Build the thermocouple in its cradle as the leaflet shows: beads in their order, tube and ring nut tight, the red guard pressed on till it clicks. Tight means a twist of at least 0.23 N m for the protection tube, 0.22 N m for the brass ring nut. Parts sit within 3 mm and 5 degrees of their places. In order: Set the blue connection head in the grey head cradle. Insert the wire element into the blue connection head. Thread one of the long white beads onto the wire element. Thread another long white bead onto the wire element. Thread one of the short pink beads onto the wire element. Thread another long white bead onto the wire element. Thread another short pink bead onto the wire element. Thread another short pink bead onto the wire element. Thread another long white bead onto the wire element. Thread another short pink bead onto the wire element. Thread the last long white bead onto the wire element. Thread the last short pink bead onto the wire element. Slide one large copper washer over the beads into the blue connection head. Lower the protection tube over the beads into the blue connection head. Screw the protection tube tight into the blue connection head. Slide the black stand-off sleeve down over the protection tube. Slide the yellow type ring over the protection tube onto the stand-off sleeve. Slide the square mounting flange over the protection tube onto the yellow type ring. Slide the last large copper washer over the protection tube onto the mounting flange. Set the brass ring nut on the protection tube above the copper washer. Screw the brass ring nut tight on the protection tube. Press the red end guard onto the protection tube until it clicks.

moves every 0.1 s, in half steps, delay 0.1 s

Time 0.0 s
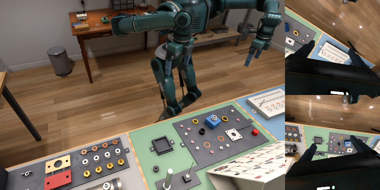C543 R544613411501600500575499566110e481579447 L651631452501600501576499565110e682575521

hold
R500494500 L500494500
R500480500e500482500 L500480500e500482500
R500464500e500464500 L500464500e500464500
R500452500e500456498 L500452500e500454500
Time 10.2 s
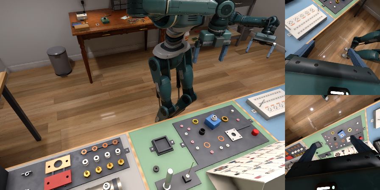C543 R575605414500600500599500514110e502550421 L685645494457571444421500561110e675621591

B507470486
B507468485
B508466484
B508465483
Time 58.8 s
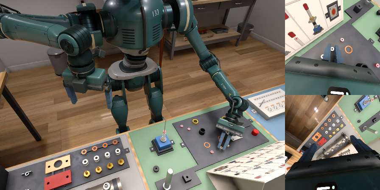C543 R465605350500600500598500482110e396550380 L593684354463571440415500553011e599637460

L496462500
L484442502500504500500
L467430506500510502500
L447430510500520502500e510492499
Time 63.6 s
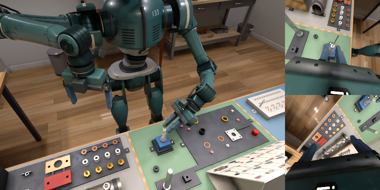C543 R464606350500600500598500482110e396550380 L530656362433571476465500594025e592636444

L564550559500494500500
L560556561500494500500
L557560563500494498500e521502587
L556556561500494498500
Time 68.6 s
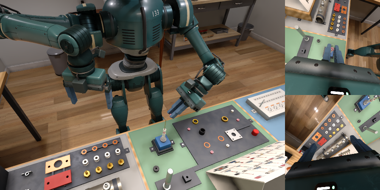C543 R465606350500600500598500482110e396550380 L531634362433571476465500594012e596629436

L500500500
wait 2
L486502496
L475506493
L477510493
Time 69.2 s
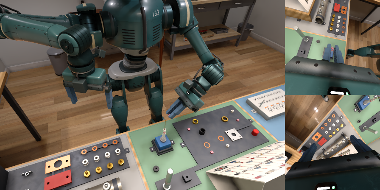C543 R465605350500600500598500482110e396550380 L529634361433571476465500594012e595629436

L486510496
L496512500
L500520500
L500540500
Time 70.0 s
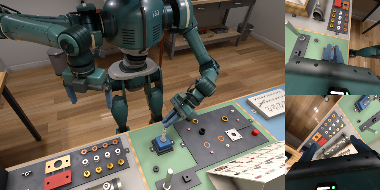C543 R465605350500600500598500482110e396550380 L526649360433570476465500594012e592633439

L500522500
L500510500
L500504500500500500510
hold
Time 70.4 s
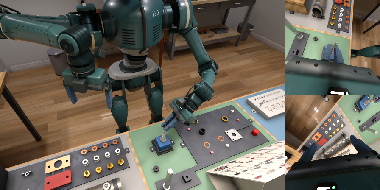C543 R465605350500600500598500482110e396550380 L526653360433570475466500594012e592635440

hold
hold
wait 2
L519496508
L542496517500500500508e519498524
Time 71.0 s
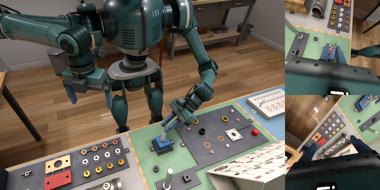C543 R465605350500600500598500482110e396550380 L526653360433571476465500594022e592635440

L563516531500494500500e528504551
L572540542500488500500e534508576
L577556547500482500500e534506590
L579560549500482500500e530502592
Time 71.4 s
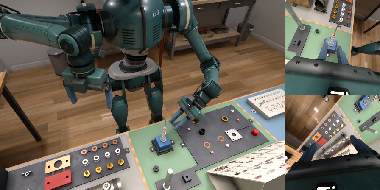C543 R465606350500600500598500482110e396550380 L538657366435571473461500592030e598635451

L577562549500482500500
L575564547500482498500
L566556542500484498500
L553542532500488500500
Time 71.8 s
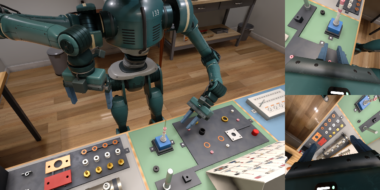C543 R465606350500600500598500482110e396550380 L555670377439571464449500586030e603635471

L534528522500492500500
L519516512
L508506505500498500500
L504502500
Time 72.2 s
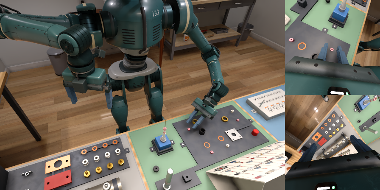C543 R465605350500600500598500482110e396550380 L563677382442571460443500582030e605633479

L500502500
hold
hold
hold
L492512499500500500492
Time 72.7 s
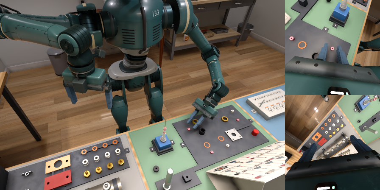C543 R465605350500600500598500482110e396550380 L563678382442571459443500582030e605633479

L486522496
L488526497
L492524497
L496520500
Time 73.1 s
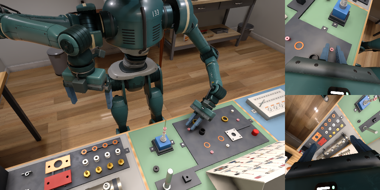C543 R465605350500600500598500482110e396550380 L561681382442571459443500582022e603635478

L500512500
L500506500
hold
hold
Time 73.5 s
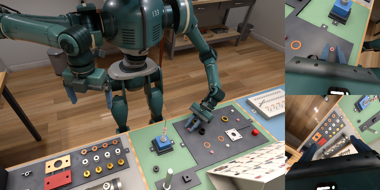C543 R465605350500600500598500482110e396550380 L561684382442571459443500582022e602636478

L500500500500500500486
hold
hold
hold
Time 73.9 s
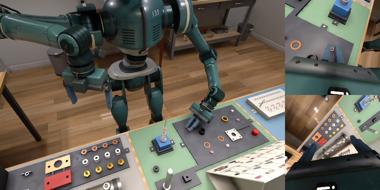C543 R465605350500600500598500482110e396550380 L561684382442571460443500582012e602636478

hold
L500500500500500500496
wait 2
L500482500
L498460498
L491434491500502500500
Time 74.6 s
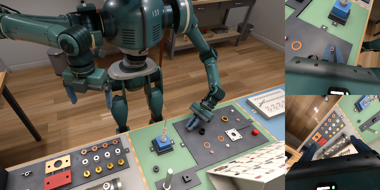C543 R465605350500600500598500482110e396550380 L561682382442570459443500582012e603635478

L480416484500506500500e511490473
L468408476500512500500e507494455
L461410470500516500500
L458412465502516500500
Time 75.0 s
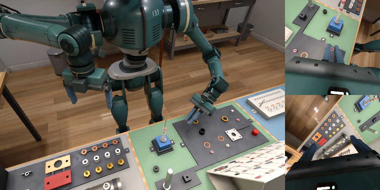C543 R465606350500600500598500482110e396550380 L556664377440571463448500585012e605633473

L458412465500516500500
L455414467500516502500
L456414465500516502500
L448426464500516500500
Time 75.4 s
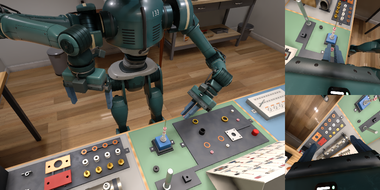C543 R465605350500600500598500482110e396550380 L547645370436571471458500591012e605631456

L438438463500512500500
L441464469500506500500
L450486476e468502460
L467498486
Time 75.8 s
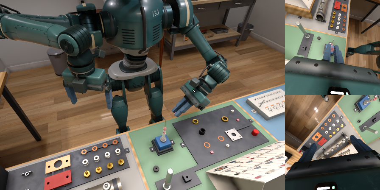C543 R464606350500600500598500482110e396550380 L534634363434571476465500594012e600627439

L483500494
L492500497
L496500498
hold
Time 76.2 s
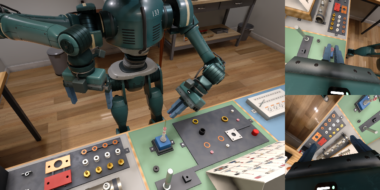C543 R465605350500600500598500482110e396550380 L530634362434571475465500594012e597628436

hold
hold
L486504496
L475506493
L477508493
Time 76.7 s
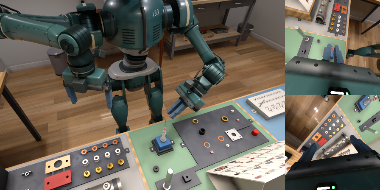C543 R465605350500600500598500482110e396550380 L529634361434571475465500594011e596628435

L486510496
L494512499
L500516500
L500534500
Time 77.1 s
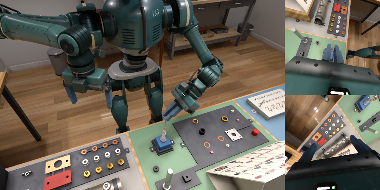C543 R465605350500600500598500482110e396550380 L526636360434571475465500594011e594629434

L500552500
L500558500
L500552500
L500534500
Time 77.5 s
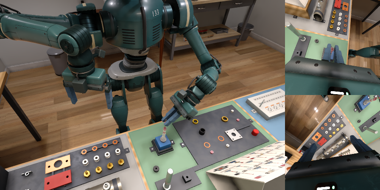C543 R465605350500600500598500482110e396550380 L526646360434571476465500594011e593632438

L502518500
L502510500
L500506500500500500510
hold
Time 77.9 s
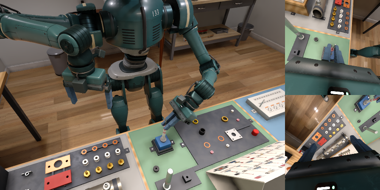C543 R465605350500600500598500482110e396550380 L526651360434571475465500594011e593633440

hold
hold
hold
hold
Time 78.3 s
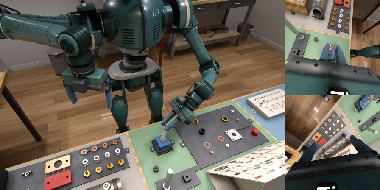C543 R465606350500600500598500482110e396550380 L526651360434571475465500594022e593633440

hold
hold
L517494506
L539494512500500500508
